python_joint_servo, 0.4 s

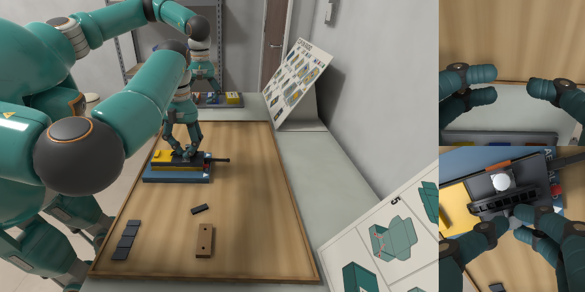R joints 94 34 -61 102 82 -101 99, 436 -3 88, 0 0 -100, 97 -24 0, 3, tips 0 -11 144, 12 10 146, -12 9 146. L joints 107 80 -86 112 -80 80 -126, 461 258 115, 0 0 -100, -100 0 0, 25, tips 0 21 129, 12 -20 131, -12 -20 130. Torso joints 437. Base. Camera 553 -517 430, -4 84 -54, 100 4 -2
right.servo_j([1.635, 0.596, -1.057, 1.774, 1.428, -1.756, 1.724])
right.gripper.move(0.003)
right.move_thumb(0.000, -0.011, 0.144)
right.move_index(0.012, 0.010, 0.146)
right.move_middle(-0.012, 0.009, 0.146)
left.servo_j([1.876, 1.388, -1.509, 1.949, -1.391, 1.392, -2.193])
left.gripper.move(0.025)
left.move_thumb(0.000, 0.021, 0.129)
left.move_index(0.012, -0.020, 0.131)
left.move_middle(-0.012, -0.020, 0.130)
torso.move(0.437)
base.move(0.000, 0.000, 0.000)

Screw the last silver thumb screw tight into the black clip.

right.servo_j([1.659, 0.596, -1.085, 1.757, 1.445, -1.733, 2.616])
right.gripper.move(0.001)
right.move_thumb(0.000, -0.002, 0.140)
right.move_index(0.012, 0.003, 0.143)
right.move_middle(-0.012, 0.001, 0.143)
left.servo_j([1.876, 1.388, -1.509, 1.948, -1.391, 1.391, -2.194])
left.move_index(0.012, -0.021, 0.130)
left.move_middle(-0.012, -0.021, 0.130)
